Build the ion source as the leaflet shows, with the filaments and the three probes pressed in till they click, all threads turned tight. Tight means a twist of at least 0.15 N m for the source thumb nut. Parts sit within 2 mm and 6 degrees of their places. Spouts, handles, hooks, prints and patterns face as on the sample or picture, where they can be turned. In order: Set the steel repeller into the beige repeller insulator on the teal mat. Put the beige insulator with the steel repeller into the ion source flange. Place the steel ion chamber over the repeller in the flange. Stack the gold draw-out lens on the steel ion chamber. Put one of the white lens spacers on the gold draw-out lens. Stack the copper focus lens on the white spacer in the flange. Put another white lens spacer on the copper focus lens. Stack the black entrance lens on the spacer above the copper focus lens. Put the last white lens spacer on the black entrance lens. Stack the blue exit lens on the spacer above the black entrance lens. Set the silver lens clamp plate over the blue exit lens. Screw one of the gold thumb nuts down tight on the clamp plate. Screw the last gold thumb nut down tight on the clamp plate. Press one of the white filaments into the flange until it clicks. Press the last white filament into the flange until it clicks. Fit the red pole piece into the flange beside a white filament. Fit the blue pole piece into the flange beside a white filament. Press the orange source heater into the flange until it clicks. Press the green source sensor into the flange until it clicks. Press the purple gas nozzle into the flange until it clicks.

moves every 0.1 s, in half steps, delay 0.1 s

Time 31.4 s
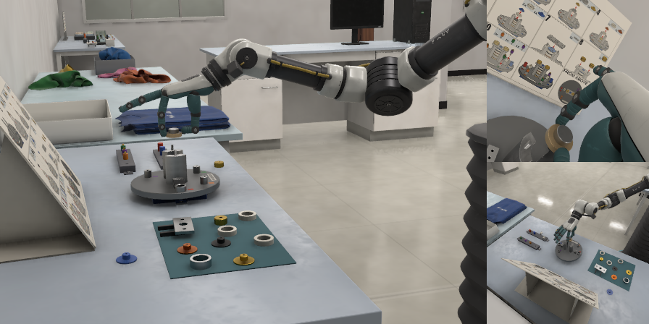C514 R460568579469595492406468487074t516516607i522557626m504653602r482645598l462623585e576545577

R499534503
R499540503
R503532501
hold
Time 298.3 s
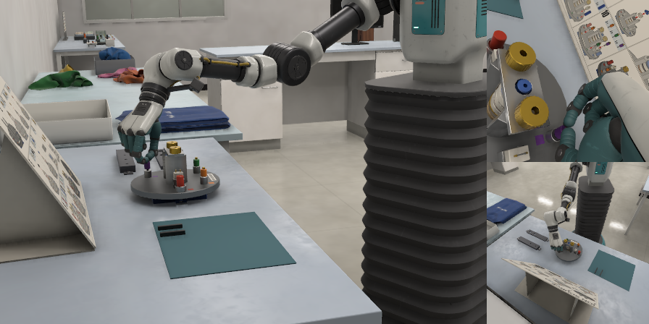C514 R445588586498600501457500410000t517538604i520554607m506545562r490542556l478541551e526539642

R511540507
R511544507
hold
hold
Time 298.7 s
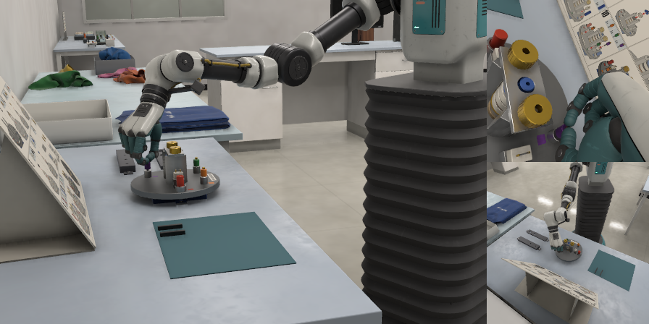C514 R445588586497600500456499410000t517537604i520554606m506545562r490542556l478541551e526540642

R511550507
R512556509
R512554509
hold
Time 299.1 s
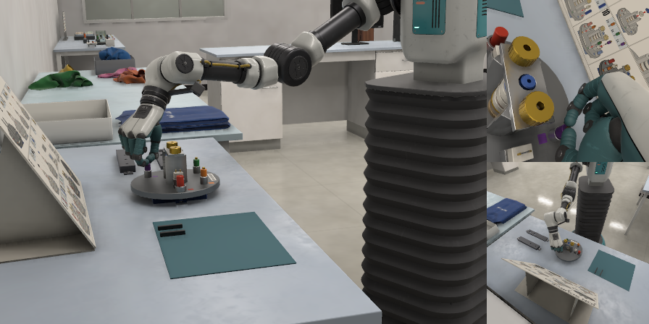C514 R445589586497600500456498410000t517537603i520554605m506545562r490542556l478541551e526540642

hold
R510540506
R509530504
R508518502
R505508501
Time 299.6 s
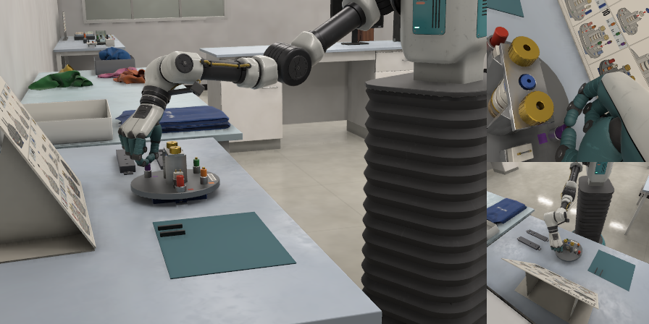C514 R445589586498600500456499410000t517537603i520554606m506545562r490542556l478541551e526540642

R504498500
R503492501
R503488501
R503486501501500502500
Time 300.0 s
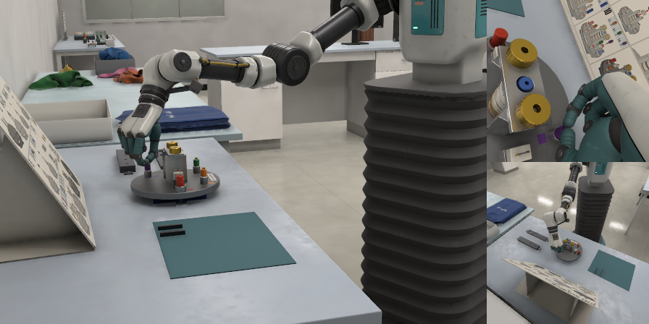C514 R445589586500600502457501410000t517537605i520553608m506545562r490542556l478541551e525539642

hold
hold
hold
Rt501505497i500494496
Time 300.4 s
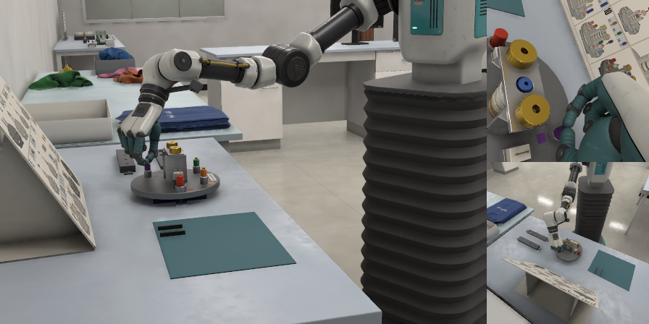C514 R445588586499600502457501410000t517538606i520553609m506545562r490542556l478541551e526540642

R502488499t500499500i500500499
Rt500498500i500502500
Rt500496499i500505500
Rt500486500i499516500m500499505r500499504l500499503
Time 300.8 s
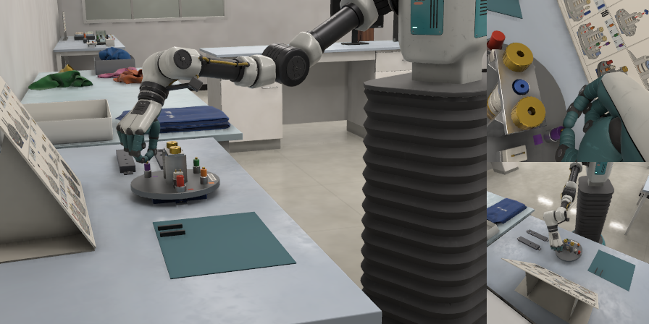C514 R444587586498600502457501410000t517537606i520553608m506545562r490542556l478541551e526539642

Rt497481501i497522499m500499506
Rt498486501m500500506r500497504l501497504
Rt500493500m500500506r500499505l501499505
Rm500499505
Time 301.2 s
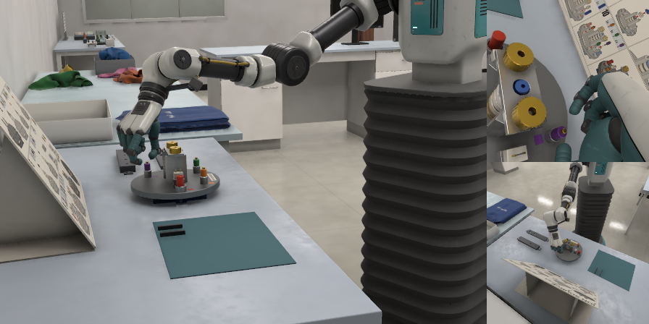C514 R445587586499600502457501410025t515519607i517574608m506544568r490541560l478540555e526539642

Rm500499504r500501503
Rr500500502l500500502
hold
R505490501
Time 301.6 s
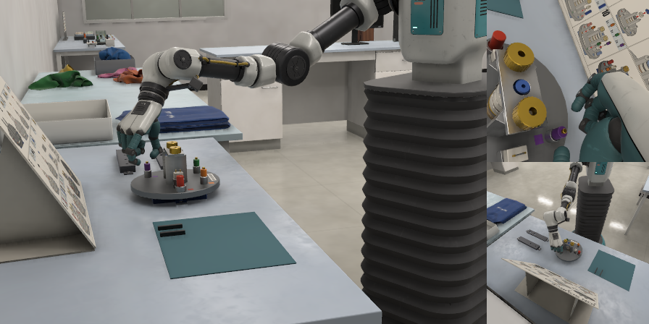C514 R445587586499600502457501410028t516517606i517577607m506543574r490541565l479539559e526539642

R505478501
R509458515
R518438534
R528422555
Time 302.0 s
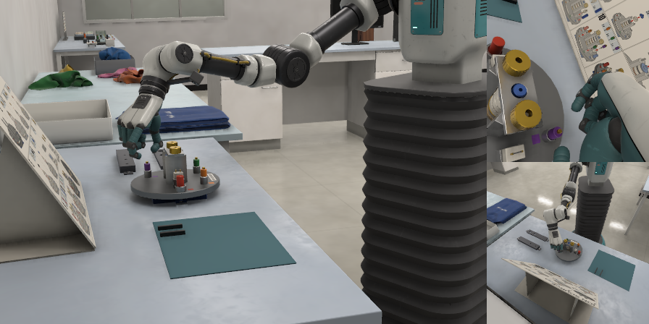C514 R445584587499600502457501410028t516517606i517577607m506543574r490540566l479539560e526540643

R533412564
R535408570
R535406567
R532416562
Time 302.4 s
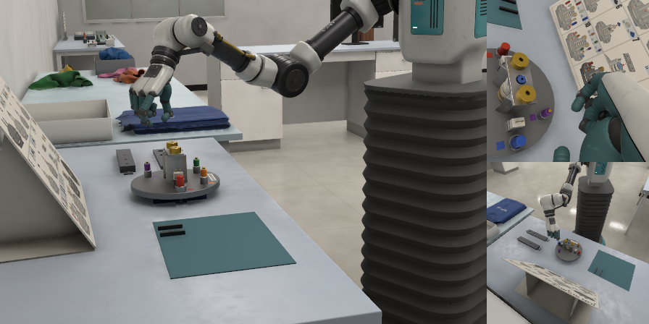C514 R450568598498600502457501410028t516517606i517577607m506543574r490540566l479539560e526547653

R528428551
R520452534
R510472517
hold
